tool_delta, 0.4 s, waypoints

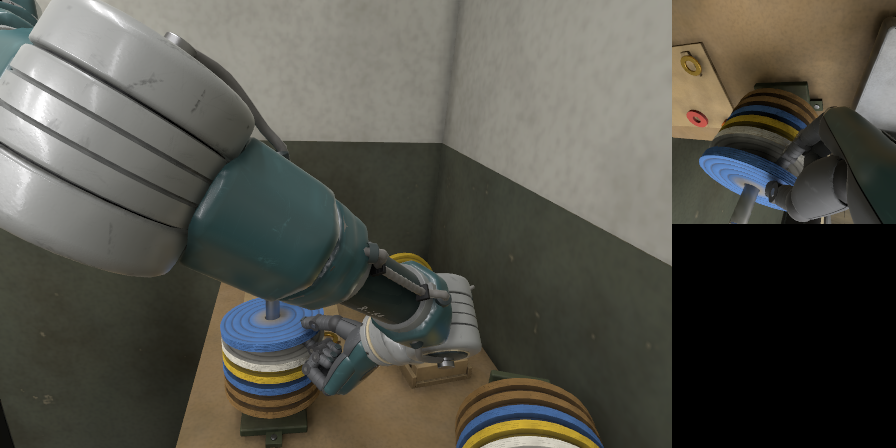R -23 347 490, -75 7 66, 4 100 -5, 4, tips 16 34 125, 16 61 126, 7 45 63, -10 43 56, -22 42 51. Base. Camera 527, 1 36 93, 100 -4 0

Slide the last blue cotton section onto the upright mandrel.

R519488468490487497530t499479500i500523499m499500507r500497508l501497506 B500500500
